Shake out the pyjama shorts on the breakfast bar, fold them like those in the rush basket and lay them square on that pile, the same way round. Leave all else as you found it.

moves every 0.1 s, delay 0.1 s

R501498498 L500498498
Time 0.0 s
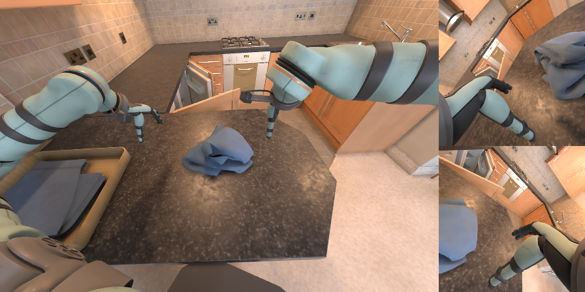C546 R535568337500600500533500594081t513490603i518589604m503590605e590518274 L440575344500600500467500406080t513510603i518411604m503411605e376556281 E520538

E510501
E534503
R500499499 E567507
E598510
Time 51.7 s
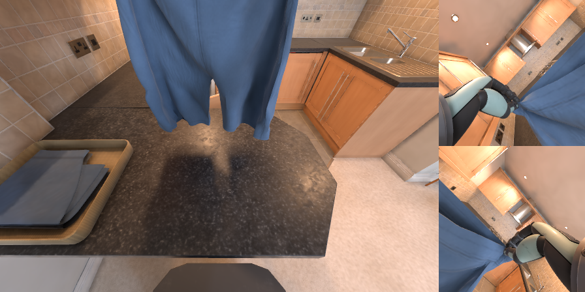C547 R537483361500585552499448585000t514538602i517546605m504544604e587488271 L452484362500586552500552414000t511460601i519454605m503454603e409510288 E500539

R502453474511501500500 L499453475511500500500
R502415462521500500500 L499416462521500500500
R502437472516500500500 L499437472516499500500
R502486495504500500500i498475486 L500486495504499500500
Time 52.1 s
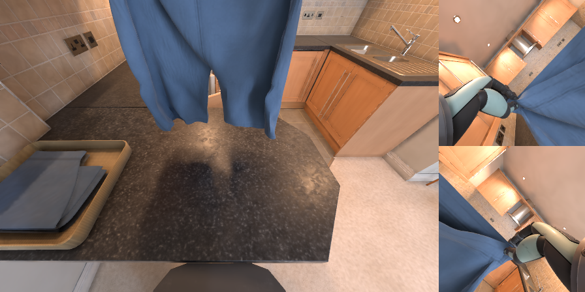C547 R537463353500576565499435576000t514539602i517547605m504544604e586484265 L452464354500576565500565424000t511460601i519453605m503454603e412503285 E500539

R502544524489500500500 L499545524489500500500
R502581538480501500500 L498582538480500500500
R501561525485501500500 L498560524485499500500
R501519501t503529481 L498519501
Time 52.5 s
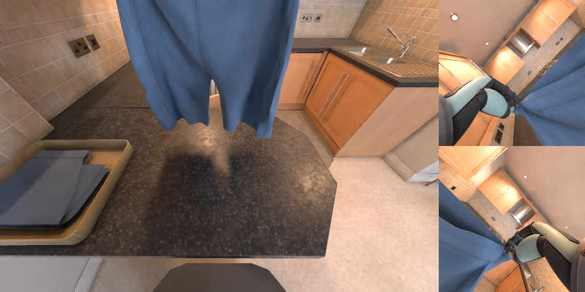C547 R537484361501586552499448586000t515539602i519546606m504544604e587488271 L452484362500586551500551414000t511460601i519454605m503454603e409511288 E500539

R502495484m500490495 L499495484
R502490481 L500490482
R502494490500500500500 L499494491
hold
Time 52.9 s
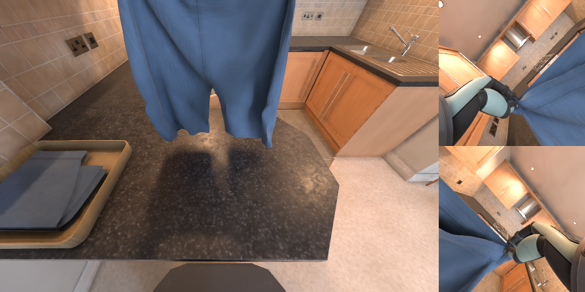C547 R537483358500586551500449586000t515539602i519546606m506544604e588488270 L452484359500586551500551414000t511460601i519453605m503454603e408510288 E500539

hold
hold
hold
hold
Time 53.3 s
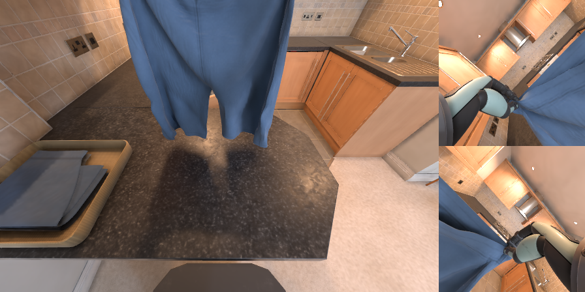C547 R537484359500587550499450587000t515539602i519547606m506544604e588488269 L452485360500587550500550413000t511460601i519453605m503454603e408510287 E500539

hold
L499498497
hold
hold
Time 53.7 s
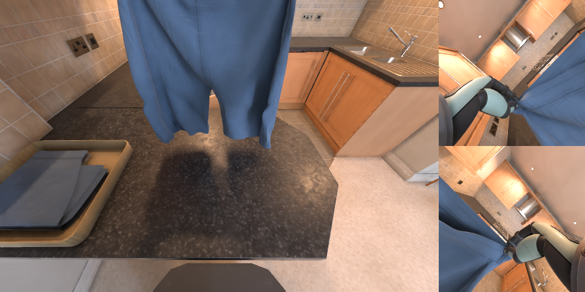C547 R537484359500587550499450587000t515539602i519547606m507544604e588488270 L452484359500587550500550413000t511460601i519453605m503454603e408510288 E500539

hold
hold
hold
hold
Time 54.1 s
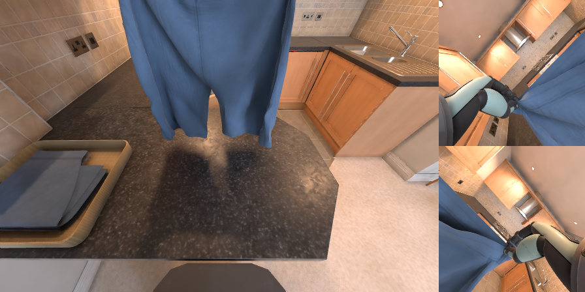C547 R537484359500587550499450587000t515539602i519547606m507544604e588488270 L452484360500587550500550413000t511460601i519453605m503454603e408510287 E500539

hold
hold
hold
hold
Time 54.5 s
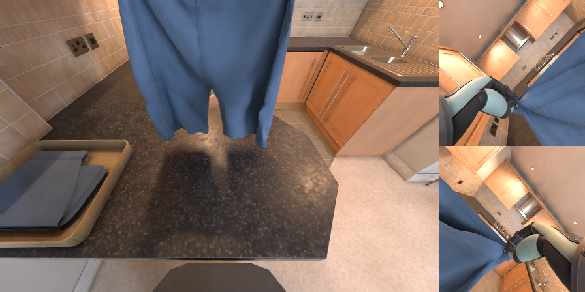C547 R537484359500587550499450587000t515539602i519547606m507544604e588488270 L452484360500587550500550413000t511460601i519453605m503454603e408510288 E500539

hold
hold
hold
hold
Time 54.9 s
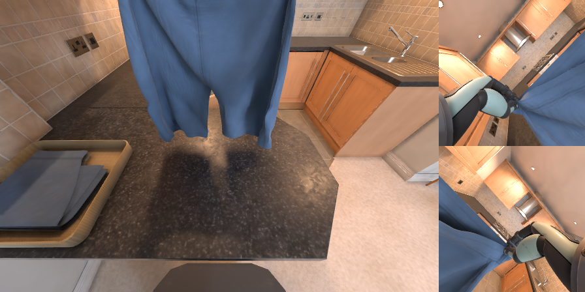C547 R537484359500587550499450587000t515539602i519547606m507544604e588488270 L452484360500587550500550413000t511460601i519453605m503454603e408510288 E500539

hold
hold
hold
hold
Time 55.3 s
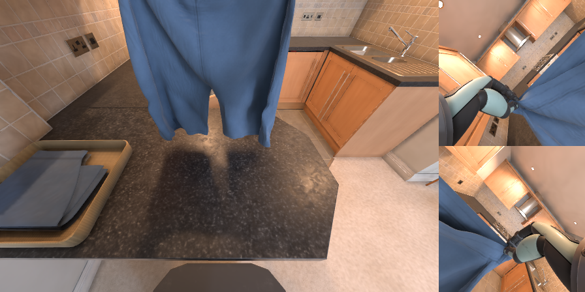C547 R537484359500587550499450587000t515539602i519547606m506544604e588488270 L452484360500587550500550413000t511460601i519453605m503454603e408510288 E500539

hold
hold
hold
hold
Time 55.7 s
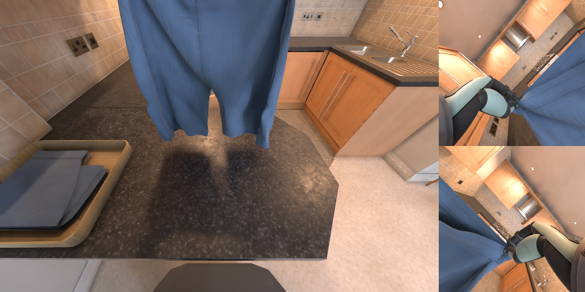C547 R537484359500587550499450587000t515539602i519547606m507544604e588488270 L452484360500587550500550413000t511460601i519453605m503454603e408510288 E500539

hold
hold
hold
hold
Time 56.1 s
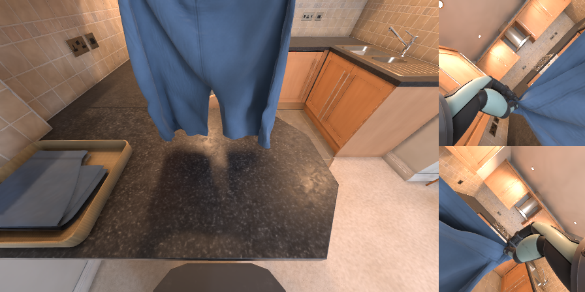C547 R537484359500587550499450587000t515539602i519547606m507544604e588488270 L452484360500587550500550413000t511460601i519453605m503454603e408510288 E500539

hold
hold
hold
hold
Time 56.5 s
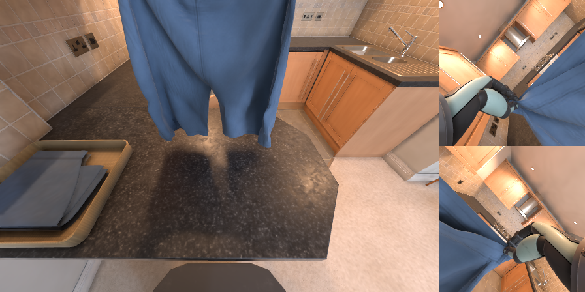C547 R537484359500587550499450587000t515539602i519547606m507544604e588488270 L452484360500587550500550413000t511460601i519453605m503454603e408510288 E500539

hold
hold
hold
hold
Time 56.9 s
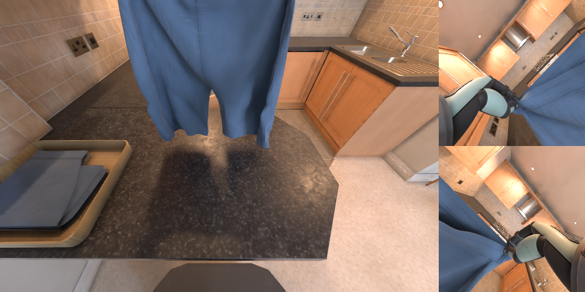C547 R537484359500587550499450587000t515539602i519547606m507544604e588488270 L452484360500587550500550413000t511460601i519453605m503454603e408510288 E500539

hold
hold
hold
hold
hold
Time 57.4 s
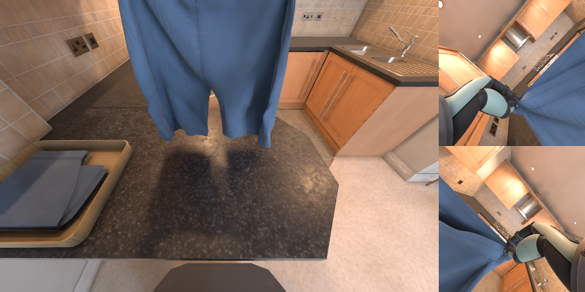C547 R537484359500587550499450587000t515539602i519547606m507544604e588488270 L452484360500587550500550413000t511460601i519453605m503454603e408510288 E500539

hold
hold
hold
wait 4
R501498499e501507508
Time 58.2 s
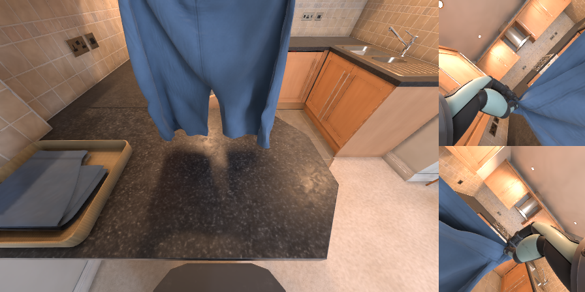C547 R537484359500587550499450587000t515539602i519547606m507544604e588488270 L452484360500587550500550413000t512460601i519453605m503454603e408510288 E500539

Re503515517
Re504520522
R502499499e503521522
Re501521522
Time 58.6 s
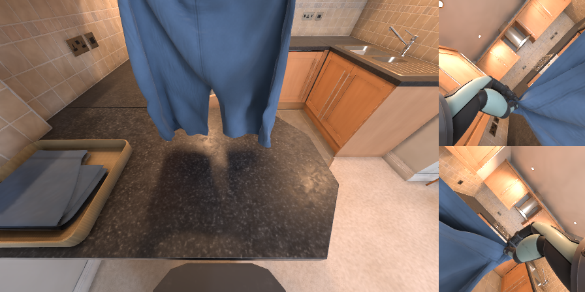C547 R537483359500587550499450587000t515539602i519547606m507544604e589495277 L452484359500587550500550413000t512460601i519453605m503454603e409510287 E500539

Re499521522
Re497521522
Re494521522
Re492521520
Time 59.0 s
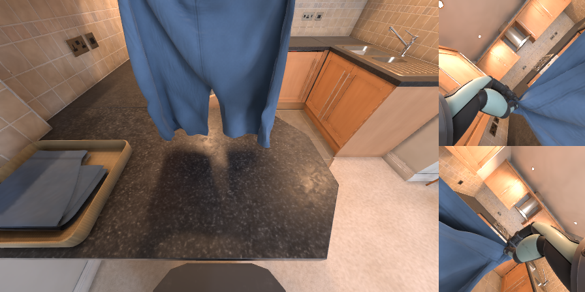C547 R537484359500587550499450587000t515539602i519547606m507544604e588503286 L452484359500587550500550413000t512460601i519453605m503454603e408510288 E500539

R502499499
Re497508507
hold
hold
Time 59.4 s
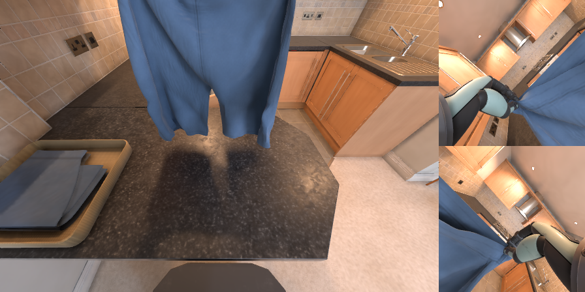C547 R537484359500587550499450587000t515539602i519547606m507544604e586507289 L452484359500587550500550413000t512460601i519453605m503454603e408510287 E500539

hold
hold
hold
hold
hold
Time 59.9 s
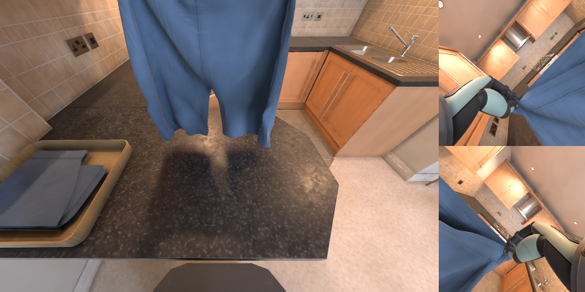C547 R537484359500587550499450587000t515539602i519547606m507544604e586507290 L452484359500587550500550413000t512460601i519453605m503454603e408510288 E500539

hold
hold
hold
hold
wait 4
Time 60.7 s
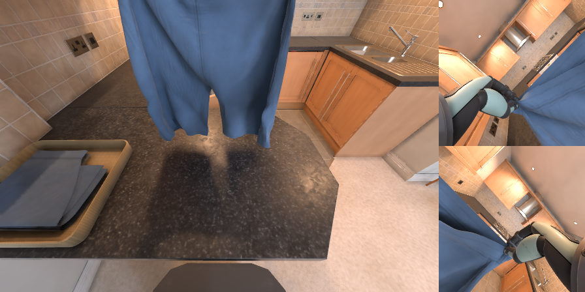C547 R537484359500587550499450587000t515539602i519547606m507544604e586507290 L452484359500587550500550413000t512460601i519453605m503454603e408510287 E500539

R501499509503501500500e497500502 L499499509502500501500
R501499520505501500500e496502503 L499500519504500501500
R501499525506501500500e493502505 L499501524505499500500
R500499526506501500500e492502505 L499500525506499500500
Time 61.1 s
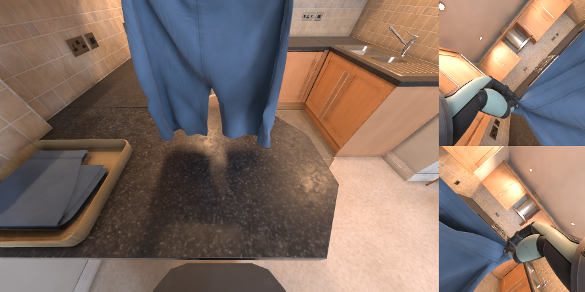C547 R537484366501584554500446584000t515539602i519547606m506544604e584507291 L452484367500584553500553416000t512460601i519453605m503454603e411511290 E500539

R500499526507502500500e492501504 L499499525507500500500
R500498526508502500500e492499503 L499499524508500500500
R500498526508501500500e491501504 L498500525508499500500
R501499527508501500500e489501505 L498499527508499500500
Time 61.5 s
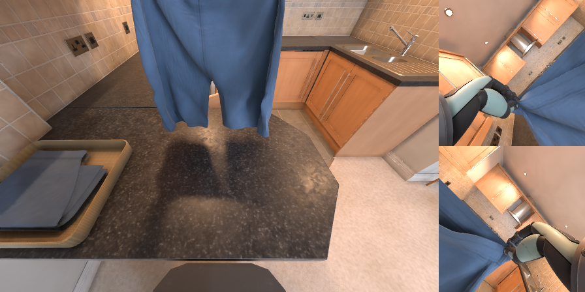C547 R537484379502579562502438579000t515539602i519546606m506544604e581506292 L452484378500579562500562421000t512460601i519453605m503455603e414514293 E500539

R501501530508502500500e485501506 L499500529508500500500
R501501532509502500500e483501506 L499501530509500501500
R500501532510502500500e480503508 L499501531510500501500
R499502532510502499500e476505509 L499502532510500500500
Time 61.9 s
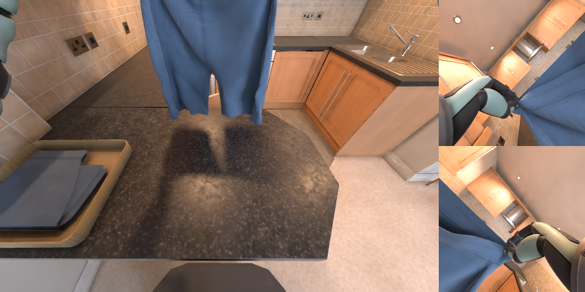C547 R536485393504571570504429571000t515539602i519546606m506543604e574506294 L452485392500571570499570429000t511460601i519453605m503455603e420516296 E500539

R500509535509502499500e470509512 L499510535509499500500
R500518536507502500500e466516514 L499519536507499500500
R500527527505501500500e481518512 L499527527505500500500
R500532512503502499500e503515506 L499532513
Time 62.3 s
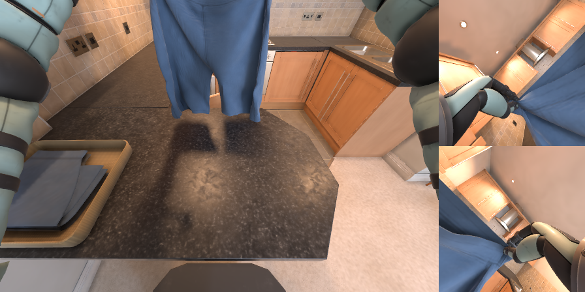C547 R536491408506565576505424564000t515538603i519546606m506543604e564510297 L452491406500565576500576435000t511460601i519453605m503455603e427519299 E500539

R501534492500502500500e525508501 L499534492500500500500
R501534474497502501500 L499534474497500500500
R501535463495502501500 L499535463496500500500
R501536459494502500500 L499536460495500500500e463522489
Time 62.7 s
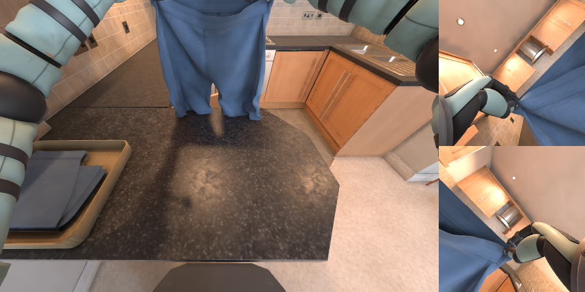C547 R536508401508566574507425566000t516538603i519546606m506543604e578512295 L451508400500566575500575434000t511460601i519453605m503455603e412532298 E500539

R501535462493502501500 L499536463493500500500e469515488
R501534467491502502500 L499535467491500500500
R501533470490502501500 L500533469489500500500
R501530470490502501500 L500530470489500500500
